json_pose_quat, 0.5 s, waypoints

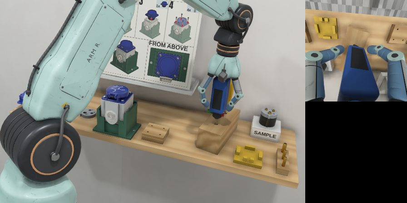R 423 -278 148, -1 1 -100, 44 90 1, 57, tips 0 -38 146, 31 18 146, -32 18 146. Base. Camera -482 -350 591, 85 26 -46, 32 -95 6
{"arm": {"position": [0.423, -0.278, 0.148], "rotation": [0.005, -0.224, -0.975, -0.004], "gripper": 0.057, "thumb": [0.000, -0.038, 0.146], "index": [0.031, 0.018, 0.146], "middle": [-0.032, 0.018, 0.146]}, "base": [0.000, 0.000, 0.000]}

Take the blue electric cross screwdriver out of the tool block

{"arm": {"position": [0.427, -0.278, 0.146], "rotation": [0.004, -0.224, -0.974, -0.004], "gripper": 0.053, "thumb": [0.000, -0.032, 0.147], "index": [0.028, 0.016, 0.147], "middle": [-0.028, 0.016, 0.147]}}
